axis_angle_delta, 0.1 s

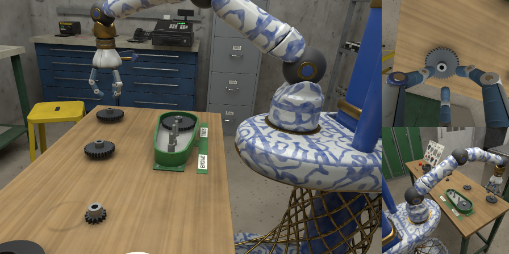R 622 -203 101, -2 0 -100, 30 95 -1, 41, tips 0 -29 146, 25 15 147, -25 14 146. Base. Camera 442 724 387, -10 -91 -40, -99 9 5

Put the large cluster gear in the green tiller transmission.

position: 0.8 -0.4 -1.8; rotation: -0.09 -0.30 0.95 1.6; gripper: 4.2; thumb: 0.0 0.0 0.0; index: 0.0 0.0 0.0; middle: 0.0 0.0 0.0
